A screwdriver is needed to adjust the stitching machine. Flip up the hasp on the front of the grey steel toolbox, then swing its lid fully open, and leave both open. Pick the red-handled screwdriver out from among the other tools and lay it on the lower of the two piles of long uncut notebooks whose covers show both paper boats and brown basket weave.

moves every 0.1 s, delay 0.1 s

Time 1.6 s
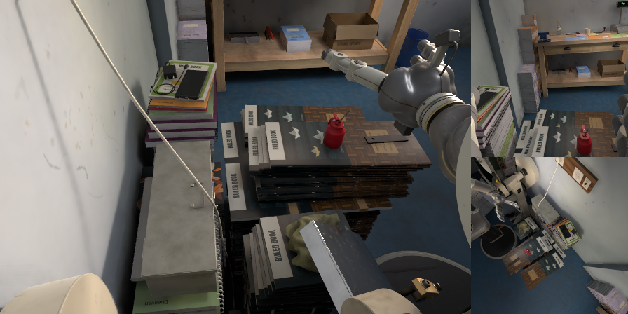C544 R568570390486507599598513513152t500408676i530590678m500590678r470590678e626483348

hold
Ri500503499r500503499
Ri500513494r500513494
Ri500520490r500520490
Ri500528483r500528483
Ri500522485r500522485
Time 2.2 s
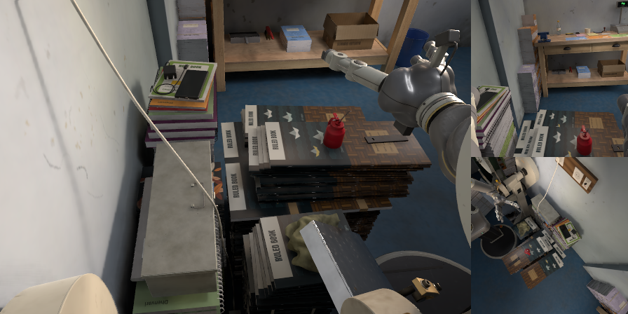C544 R568570390486507599598513513152t500408676i530606671m500590678r470606671e626483348

Ri500512491r500512491
Ri500506495r500506495
hold
Rt500501500m500499500
R502498500498501503500t500509500m500491500
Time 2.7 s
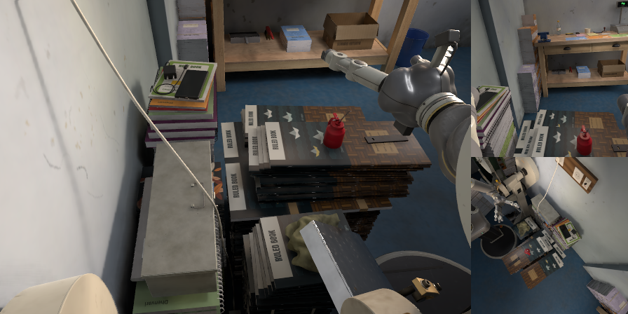C544 R568570390486507599598513513152t500407676i530623658m500590678r470623658e626483348

R504494499495502507500t500512500m500488500
R507490499492504512500t500511499m500489499
R509488500489506518500t500509499m500490499
R509487500487507521500t500507500m500489500
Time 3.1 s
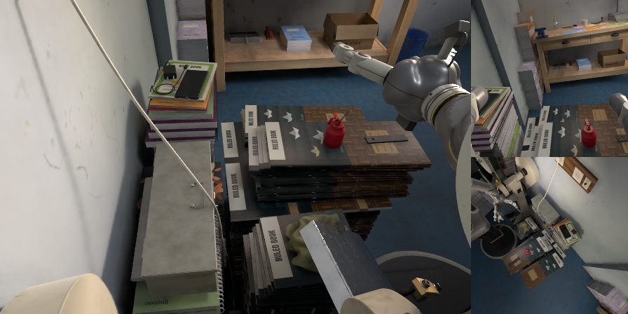C544 R569568389488513599597524509136t500418676i530623658m500578678r470623658e630480350

R508486500487507523500t500507500m500488500
R507487501487508525500t500507500m500488500
R505489501487509525500t500507500m500488500
R503491502487509524500t500508500m500488500
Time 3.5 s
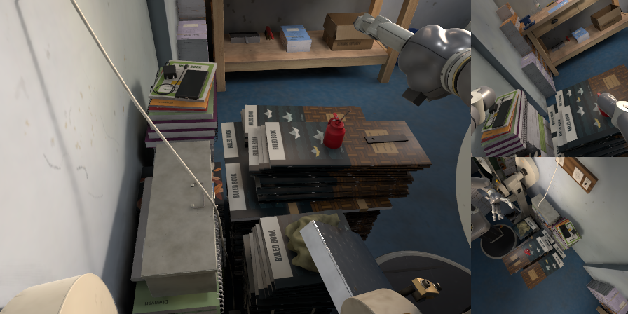C544 R573562389492528596582557491114t500427676i530623658m500564678r470623658e644475354

R502493503487509524500t500508500m500488500
R501495502487509524500t500509500m500488500
R499496502487509524500t500509499m500488500
R498498502487510524500t500510499m500488500
